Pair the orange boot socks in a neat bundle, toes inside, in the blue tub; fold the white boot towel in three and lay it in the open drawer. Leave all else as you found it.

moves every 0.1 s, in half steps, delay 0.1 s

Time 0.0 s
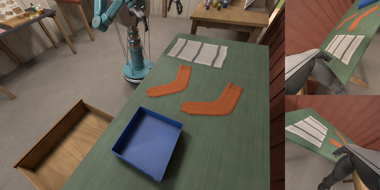C551 R492610502500600500566500425096t515488623i521606624m504606625e414600511 L561610559500600500434500575096t515512623i521394624m504394625e587577636

hold
B502499500
B506496499
B511492497
B517487495
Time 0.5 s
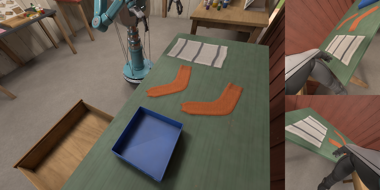C551 R492610500500600500566500425096t515488623i521606624m504606625e414600510 L561610557500600500434500575096t515512623i521394624m504394625e587577635

B523483494
B528479493
B532476492
B537472491
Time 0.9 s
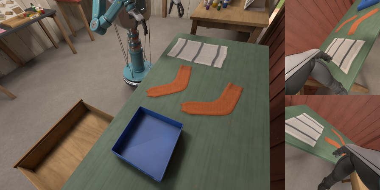C551 R490610486500600500564500423096t515488623i521606624m504606625e413600499 L561610542500600500436500577096t515512623i521394624m504394625e588577621

B541469490
B545467489
B548464488
B551462488
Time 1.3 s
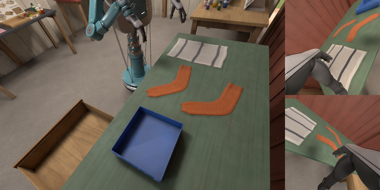C551 R488610462500600500562500421096t515488623i521606624m504606625e411600478 L560610515500600500438500579096t515512623i521394624m504394625e590577595

B553460487
B555459487
B556458486
B557457486
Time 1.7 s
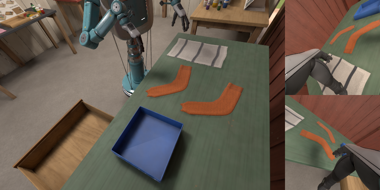C551 R484610431500600500559500419096t515488623i521606624m504606625e408600451 L558610482500600500441500581096t515512623i521394624m504394625e591577561

B557457486
B557457486
B556458486
B554459487
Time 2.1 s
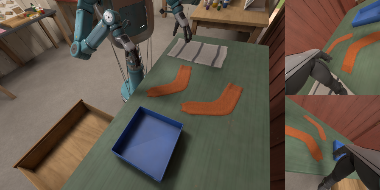C551 R477610399500600500555500416096t515488623i521606624m504606625e403600422 L554610446500600500445500584096t515512623i521394624m504394625e590577524

B552461487
B549463488
B546465489
B543468489
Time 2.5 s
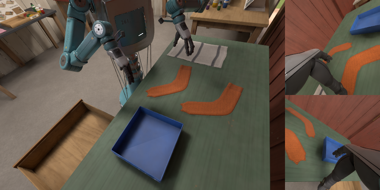C551 R471610370500600500552500414096t515488623i521606624m504606625e397600396 L549610414500600500448500586096t515512623i521394624m504394625e588577490

B539471490
B534475491
B529478493
B525482494
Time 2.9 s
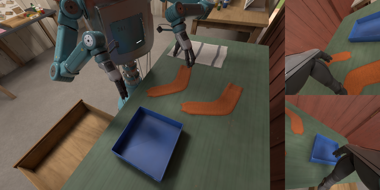C551 R465610350500600500549500413096t515488623i521606624m504606625e392600376 L545610391500600500451500587096t515512623i521394624m504394625e586577464

B520485495
B514489497
B508494498
hold
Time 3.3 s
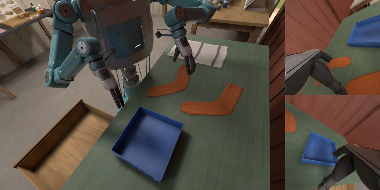C551 R462610340500600500548500412096t515488623i521606624m504606625e389600366 L542610380500600500452500588096t515512623i521394624m504394625e584577451

hold
hold
hold
R502502500 L502500500m500501500
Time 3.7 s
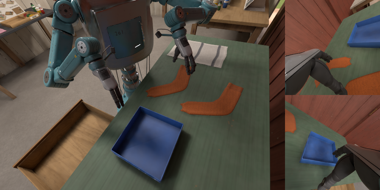C551 R462610340500600500548500412096t515488623i521606624m504606625e389600366 L542610381500600500452500588096t515512623i521394624m504394625e584577450

R515504501500496500500t500506501i500494501m500494500 L514504499500504500500t500494501i500506501m500506500
R532508504500490500500t500511501i500489501m500488500 L529508499500510500500t500489501i500511501m500512500
R557514506500482500500t500511501i500488501m500488500 L553516499500518500500t500489501i500512501m500512500
R578520508500476500500t500512500i500488500m500488500 L574522498500524500500t500487500i500512500m500512500
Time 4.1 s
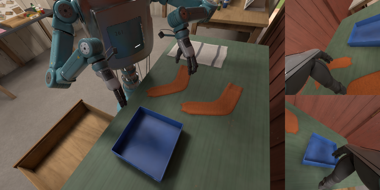C551 R467611340500600500552500415087t515496624i521597626m504598625e391601365 L546611380500600500457500590087t515504624i521403626m504402625e585576453

R593524508500472500500t500512500i500489500m500488500 L588524497500528500500t500488500i500511500m500512500
R597526511500470498500t500512500i500489500m500488500 L592524498498530500500t500488500i500511500m500512500
R599526511500470498500t500513500i500489500m500488500 L592524498498530499500t500487500i500511500m500512500
R599526511500470498500t500512500i500489500m500488500 L590526498497528495500t500488500i500512500m500512500
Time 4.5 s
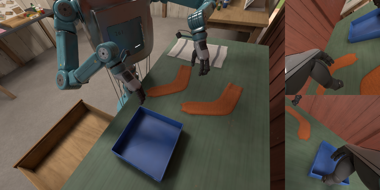C551 R487617342500600500569500427059t515509624i521583626m504584625e404603363 L565616380501600500476500597059t515490624i521416626m504416625e590572468

R599526511499470496500t500502500i500498500m500499500 L590526496494528491500t500498500i500502500m500501500
R597526511499468496500t501512498i500492499m500496499 L590526498493530489500t501487498i500509499m500504499
R597526511497468497500t500501500i500497500m500497500 L590526498493530487500t500499500i500503500m500503500
R599526511499470496500t500503500 L592526498493530487500t500497500
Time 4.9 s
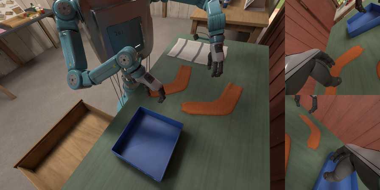C551 R508622344501600500584499445041t516520624i521575625m504577625e418603363 L585622379506600496498504600040t516480624i521426625m504423625e591569476

R599526511499470496500t500507499i500494499m500496499 L592526498493530487500t500492499i500507499m500504500
R597526509499470496500t499500500i500499500m500499500 L592526498493530487500t499500500i500499500m500501500
R597526509499470494500t500499500i500501500 L590526498493530487500
R597526509499470494500 L588526499495530487500
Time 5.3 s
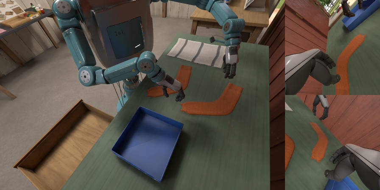C551 R529628347503600499594497465034t515523624i521571625m504573625e434600364 L604628378513599489520509598032t515476624i521430625m504427625e591569476

R595524510499470496500 L586526499495528487500
R587524510499472496500e573448505 L580524499495526489500
R567518506499480496500e555448499 L562518499496522491500
R544510502499488496500e539460499 L541512498496514493500
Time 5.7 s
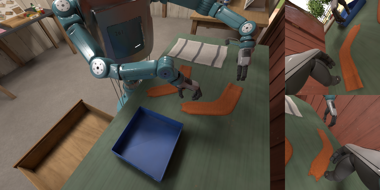C551 R548633349505600499599495485038t515520624i521573625m504573625e450592366 L622633378517597482539510591037t515479624i521426625m504427625e589574468

R521504501500494498500 L520506499
L508502500500502498500
hold
hold
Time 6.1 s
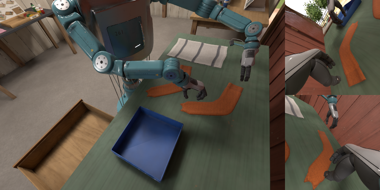C551 R552634349506600499599494489038t515520624i521573625m504573625e456586366 L626634378518596479544511589037t515479624i521426625m504427625e588576462

R500502500
R500514500e502522508 L500512500e496524501
R500530500e505550511 L498530500e491560498
R500544500e505568513 L498546500e489582497
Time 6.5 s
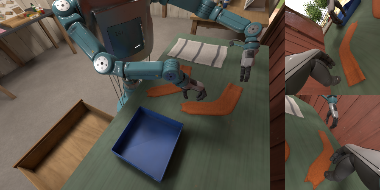C551 R552636349506600499599494489038t515520624i521573625m504573625e456588367 L626636378518596480544511589037t515479624i521426625m504427625e587577462

R502546500e505568511 L502546500e488580495
R500538500e504562507 L502538500e490572494
R500522500e504550507 L500524500e491558496
R500506500e504526507 L500506500e493534496
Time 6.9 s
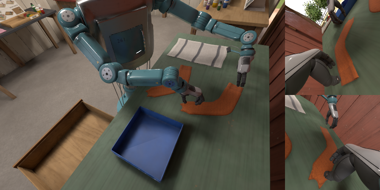C551 R552645349506600499599494489038t515520624i521573625m504573625e457602369 L626645378518596480544511589037t515479624i521426625m504427625e585594461

Re503506505 Le495512497
hold
hold
hold
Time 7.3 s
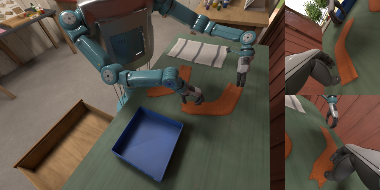C551 R552645349506600499599494489038t515520624i521573625m504573625e457605371 L626645378519596480544511589037t515479624i521426625m504427625e584598460

R500510500 L498512499500502500500
R498536499 L493538498500504500500
R498556499 L493556496500506500500
R498550499 L495552497502506500500
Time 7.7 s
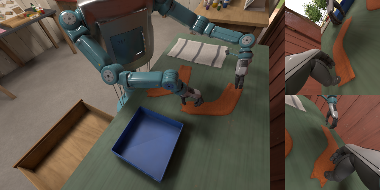C551 R552650349506600499599494489038t515520624i521573625m504573625e457606371 L625650377518596479545510588037t515479624i521426625m504427625e583599459

R498524499 L496526499
R498500499 L498504500500502500500
R498496500 L500500502
R500502500 L500504500
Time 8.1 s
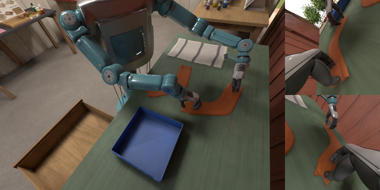C551 R552654349506600499599494489038t515520624i521573625m504573625e457607372 L625655377518596479548510587037t515479624i521426625m504427625e582601456

R500508500 L500506498
R502508500 Lt501501500
R502506500t500503500i500496500m500496500 Lt501496500i500505500m500504500
R504504499t500504500i500495500m500495500 L500504498m500505500
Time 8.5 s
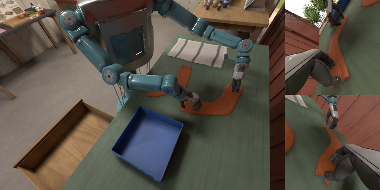C551 R552655349506600499599494489038t515520624i521573625m504573625e457607373 L625655377518596479548510587037t515479624i521426625m504427625e582601456

R504502499i500495500m500495500 L499504496i500505500
R506500499t500504500i500495500m500495500 L497504495t500496500i500505500m500505500
R506502499i500495500m500495500 Li500505500m500505500
R506504501t500503500i500495500m500495500 L497504497t500497500i500505500m500505500
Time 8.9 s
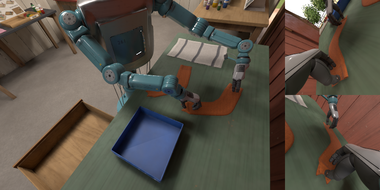C551 R553655348506600499599494489028t515525624i521567625m504567625e458606373 L624655376518596479548510587027t514475624i521433626m504433625e581601455

R504506501t500503500i500495500m500495500 L497504497t501497500i500505500m500505500
R504506499t500503500i500495500m500495500 L499506494t501496500i500505500m500505500
R504506499t500504500i500495500m500495500 L499506494i500506500m500505500
R506508499t500504500i500495500m500495500 L497506495t501496500i500506500m500505500
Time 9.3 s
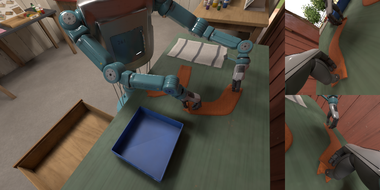C551 R554656348506600499599494489019t515527624i521561626m504561625e459605373 L624655375518596479548510587018t514472624i521439626m504439625e581601455

Rt500504500i500494500m500495500 L497508495t501496500i500506500m500505500
R504508499t500504500i500494500m500495500 Li500506500m500505500
R504508499t500504500i500494500m500495500 L497508497t501496501i500507500m500505500
R506508499t500504500i500494499m500495499 L497508495t501496500i500507499m500505500
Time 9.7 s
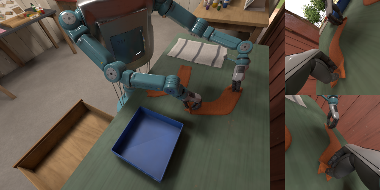C551 R555656348506600499599494489010t515531624i521555626m504555626e461604373 L623655374518596479548510587008t514468624i521445626m504445625e581601454

Rt500505500i500494499m500494500 Lt501495500i500507498m500505500
R503508497t500505500i500494499m500495500 L497508497t501494500m500505500
R504508499t500505500m500495500 L497508497t502494500m500505500
R504510499t500505500 L497508495t502497499i500501500m500502499
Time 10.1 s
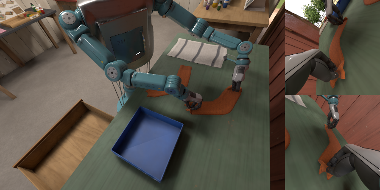C551 R556656348506600499599494489000t515534625i521549625m504550626e462603374 L623655374518596479548510587000t513466625i521451625m504450626e581601453

R506504499t500505499m500498499 L497502495t503490497i499506498m500504498
R506492499t501512497i499494498m500496498 L498490492t503484495i499510496m500506497
R508482498t502518494i498490496m500494497 L500478492t503481494i498512495m500507497
R508474498t502520493i498489495m501494497 L500472492
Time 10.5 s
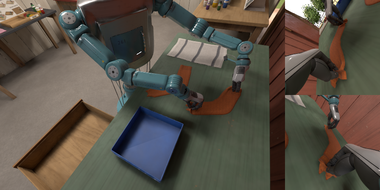C551 R557655348506600499599494489000t515534625i521548625m504548625e463602374 L622654372518596479548510587000t514465625i522452625m504451626e581601453

R506478501i499488495 L498478492
R504488499
L500498498
hold
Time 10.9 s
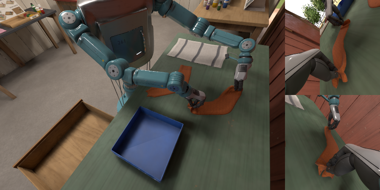C551 R558651348506600499599494489000t515536625i523545624m505547625e464600373 L622651371518596479548510587000t513465625i519451625m503452626e582600453

Ri497494497 Li501512495
hold
R496496501 L497496503
R491486504500498500500e482506486 L490486511500498502500t503481493
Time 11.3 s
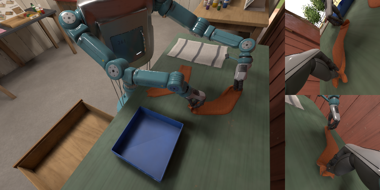C551 R558651348506600499599494489000t515537624i521544623m505547625e464600373 L622650371518596479548510587000t514464625i524453625m503452626e582600453

R482472509500496500500i498492496e468506471 L478472520501496504500
R471454515502492500500e455504458 L464456531503494505500
R460444520502490500500e447498451 L452446541504492507500
R454442524500488500500e448498455 L447442546504490507500
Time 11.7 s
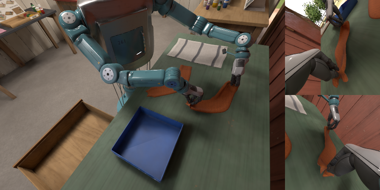C551 R553643350506600500600494493000t513536624i519544623m505547625e458602368 L616643376516597481544510589000t514464625i524453625m503452626e583601462

R451450527500488500500e451504467 L443448551502490510500
R447466527502488500500e451512477 L437464555503490512500
R445480528502486500500 L432478558505488511500
R442490531502486500500 L429492563505488511500
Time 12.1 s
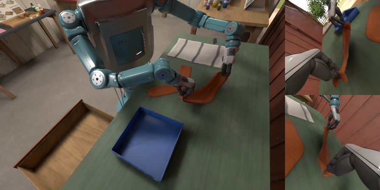C551 R543634356507600500600493501000t513537624i519543623m505547625e447603360 L604634387511598485536510593000t514464625i524453625m503452626e585598480

R440496531502486500500 L429498563505486513500
R440500531500486500500 L429500563505486513500
R442500531500484500500 L429498563505488511500
R443500528502486500500 L430500560505488511500e485464565
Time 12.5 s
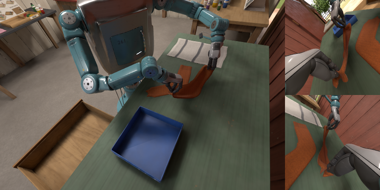C551 R530633363508600501599492512000t513537624i519543623m505547625e435607358 L588633401505599489526509596000t514464625i524453625m503452626e584590497

R450500525502488500500 L441500552505490511500
R465500517500492500500 L458502539504492509500
R480500511500494502500 L477502524
L490502511
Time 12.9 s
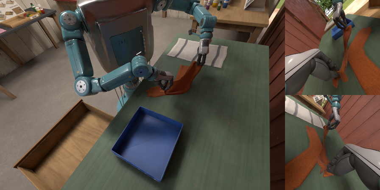C551 R521633367509600502598491520000t513536624i519543623m505547625e426609357 L577633411499600491518509598000t514464625i524453625m503452626e580586509

hold
hold
hold
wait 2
R490508511 L492510510
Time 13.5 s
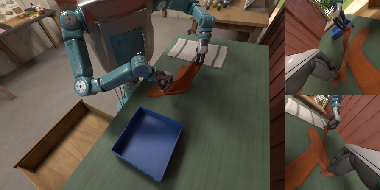C551 R520633368508600502598492521000t513537624i519543623m505547625e426609357 L576633412499600492519508598000t514464625i524453625m503452626e579587510

R481520525500502498500 L483520523
R469534541 L470534538
R461544551500502500500 L462544546502502500500
R459548551 L461548549
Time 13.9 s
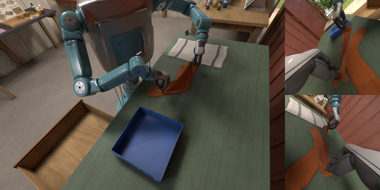C551 R516637372509600502598491520000t513537624i519543623m505547625e421613359 L573637416499600492519508598000t514464625i524453625m503452626e574590514

R466546545 L467548543
R477546530 L477546530
R488546517 L485544516
R496538507 L494538508
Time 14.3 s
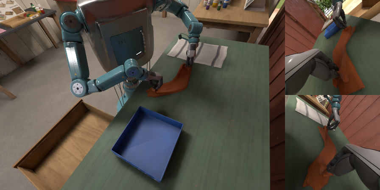C551 R509647382508600502598491519000t513537624i519543623m505547625e413618365 L566647425499600492519508598000t514464625i524453625m503452626e564595522

R499526502t504517494 L499526502t503482494i496509496
R496512499500500498500t503509496i501501500m499503499 L500512502499504502500t502490496i497503498m501498498
R493504498t502494499i501518503m499511499 L503504505496508501500t501505499i497486501m500487500
R493500498501500496500t502483501i502528503m499524502 L502500508496508501500t501516500i499477502m500478501
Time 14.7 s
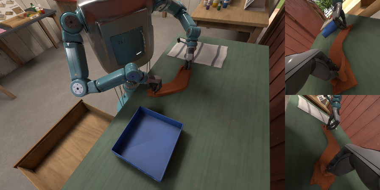C551 R508653383509600502598491519000t513537624i520544623m505547625e411620367 L565653426498600492521508598000t514464625i524453625m503452626e563596522

R494500499t501481501i501526501m500520501 L502500508496508501500t501519500i498475500m501476500
R492500500501500496500i500518500m500515500 L502500508496510501500i499482500m501484500
R492500500m500508499 L502500508496510501500t500506500
R491502498501500498500t500499500i500503500 L499500506498510500500i500497500
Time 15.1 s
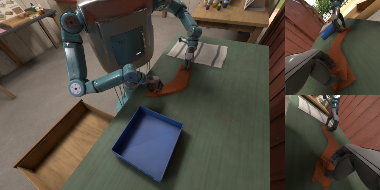C551 R507653382511599502597488519035t515521625i521571625m504570626e408620367 L565653427497599489527511596037t515480624i521428625m504427626e563594524

R493502498501502496500 L499500506499510502500
R493500498 L502502508497510503500
R494500499499500496500 L502502508496510501500
R492500500 L500500508496510501500
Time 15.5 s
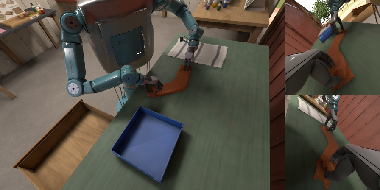C551 R505653382514599503597486518040t515519624i521574625m504574625e405620368 L565653429495599488534513593041t515481624i521425625m504426626e564592524

R491502498501500498500 L501500506496508501500
L501500504
L500500502500502500500e504494499
Le506494499
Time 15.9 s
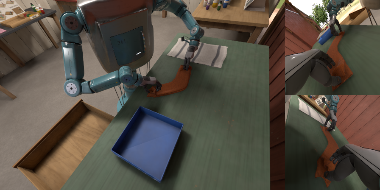C551 R504653382516599503597484518040t515520625i521574625m504574625e403620368 L565653430494599485539516591041t515481624i521425625m504426626e563592525

hold
hold
L500500500
R500506500 L500506500
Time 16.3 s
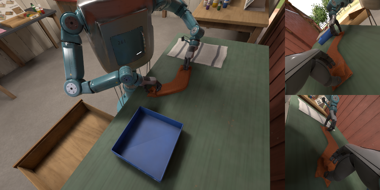C551 R504653382516599503597484518040t515520625i521574625m504574625e403620368 L565653430493599486539516591041t515481624i521425625m504425626e564592524

R500512500 L500510500
R500512500
R500508500
R500508500
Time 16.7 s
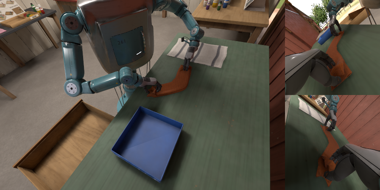C551 R504655382516599503597484518040t515520624i521574625m504574625e403620369 L565654430493599486539516591041t515481624i521425625m504425626e563592524

Rt500504500i500497500m500497500 L500504500t500496500i500503500m500504500
R502508501t500506500i500495500m500495500 L500504498t500494500i500505500m500506500
R504506501i500495500 L499502496i500505500
R504506501t500505500i500495500m500495500 L497502495t500495500i500505500m500506500
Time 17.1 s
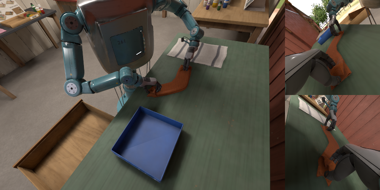C551 R504655382515599503597484518035t515522624i521572625m504572625e403620369 L565655430494599486539516591035t515479624i521428625m504428626e564592524

R504504501t500504500i500495500m500495500 L499500494t500496500i500505500m500506500
R505504503t500504500i500495500m500495500 L499500494t500496500i500505500m500506500
R507506502t500504500i500494500m500495500 L499502494t500496500i500505500m500506500
Rt500504500i500494500m500495500 L499504494t500496500i500505500m500506500
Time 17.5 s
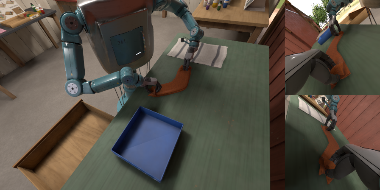C551 R505655382515599503597484518024t515527624i521566626m504566625e404621369 L565655429493599486539516591024t515473624i521434626m504436626e564592523

R504504501t501504500i500494500m500495500 L499504494t500496500i500505500m500506500
R506506501i500494500m500495500 L499502494t500496500i500506500m500506500
R506506501t500504500i500494500m500495500 L497502495t500496500i500506500m500506499
R504504501i500494500m500495500 L497504495t500495500i500506500m500506499
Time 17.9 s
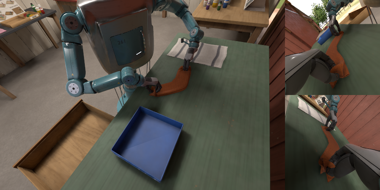C551 R506655382516599503597484518013t515532624i521559626m504560625e405621369 L564655428494599486539516591013t515469624i521440626m504442626e565593523

R504506501t500504501i500493500m500495500 Lt500495500i500506500m500506500
R507506502t500504500i500493499m500495500 L499504496t500495500i500506500m500505500
Rt500505500i500492498m500494500 L499504494t500495500i500507499m500506500
R504506501t500506499m500494499 L499504494t500494499i500508498
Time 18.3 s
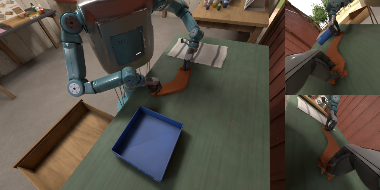C551 R508655382516599503597484518004t515535625i521553626m504555626e406621369 L564655427494599486539516591003t515465625i522446626m504448626e565593522

R504506501t500502499m500493499 Lt501491497i499507497m500504498
R504506501t501508497i499495498m500496498 L499506496t502478492i498514494m501507495
R506504501t502521493i498487495m501493496 L497502495t504468486i497521490m501511493
R506492501500500500500t504532487i497481491m501491494 L496490493t505465484i497523489m501512493
